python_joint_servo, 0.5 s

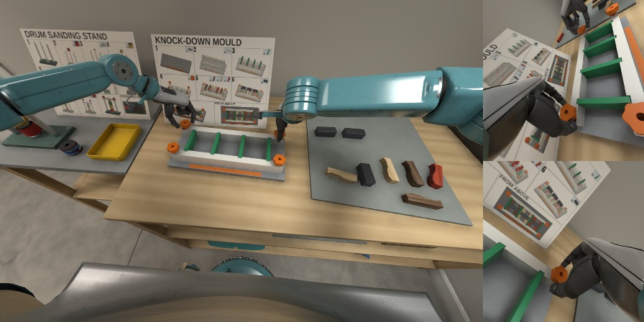R joints 105 27 -105 104 53 -76 95, 559 -95 900, 0 0 -100, 99 -15 0, 24, tips 14 20 125, 14 73 126, 6 45 63. L joints 97 52 -94 86 103 -50 -26, 583 236 900, -1 2 -100, -58 81 2, 23, tips 14 -21 124, 17 -73 125, 7 -45 63. Torso joints 247. Base. Camera 164 5 1290, 57 4 -82, 7 -100 0
right.servo_j([1.835, 0.463, -1.841, 1.820, 0.927, -1.333, 1.661])
right.gripper.move(0.024)
right.move_thumb(0.014, 0.020, 0.125)
right.move_index(0.014, 0.073, 0.126)
right.move_middle(0.006, 0.045, 0.063)
left.servo_j([1.693, 0.902, -1.644, 1.504, 1.801, -0.871, -0.452])
left.gripper.move(0.023)
left.move_thumb(0.014, -0.021, 0.124)
left.move_index(0.017, -0.073, 0.125)
left.move_middle(0.007, -0.045, 0.063)
torso.move(0.247)
base.move(0.000, 0.000, 0.000)

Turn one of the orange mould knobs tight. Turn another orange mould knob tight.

right.servo_j([1.875, 0.635, -1.904, 1.772, 1.224, -0.754, 0.686])
right.gripper.move(0.025)
right.move_thumb(0.015, 0.019, 0.125)
right.move_index(0.015, 0.074, 0.126)
right.move_middle(0.006, 0.044, 0.073)
left.servo_j([1.773, 0.913, -1.766, 1.820, 1.012, -0.975, 0.966])
left.gripper.move(0.025)
left.move_thumb(0.015, -0.019, 0.124)
left.move_index(0.016, -0.073, 0.125)
left.move_middle(0.007, -0.044, 0.071)
